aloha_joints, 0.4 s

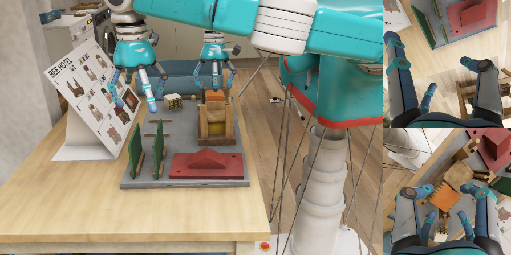R joints 97 41 -77 113 -83 74 -81, 373 -29 153, 2 20 -98, 99 -11 0, 70, tips 0 -41 123, 40 0 123, 0 42 123, -41 0 123. L joints 99 51 -77 63 -78 98 -127, 577 269 244, 0 0 -100, -95 -32 0, 68, tips 0 41 123, 95 0 110, 0 -41 123, -96 0 109. Torso joints 389. Base. Camera 514 966 515, -6 -89 -45, -100 9 -4
[1.736, 0.891, -1.343, 1.107, -1.353, 1.719, -2.220, 0.54, 0.000, 0.041, 0.123, 0.095, 0.000, 0.110, 0.000, -0.041, 0.123, -0.096, 0.000, 0.109, 1.689, 0.714, -1.337, 1.977, -1.440, 1.288, -1.419, 0.55, 0.000, -0.041, 0.123, 0.040, 0.000, 0.123, 0.000, 0.042, 0.123, -0.041, 0.000, 0.123, 0.389, 0.000, 0.000, 0.000]

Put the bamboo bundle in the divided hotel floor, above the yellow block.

[1.736, 0.891, -1.343, 1.107, -1.353, 1.719, -2.219, 0.54, 0.000, 0.041, 0.123, 0.096, 0.000, 0.108, 0.000, -0.042, 0.123, -0.096, 0.000, 0.109, 1.693, 0.714, -1.333, 1.974, -1.433, 1.293, -1.421, 0.57, 0.000, -0.042, 0.123, 0.042, 0.000, 0.123, 0.000, 0.042, 0.123, -0.042, 0.000, 0.123, 0.389, 0.000, 0.000, 0.000]
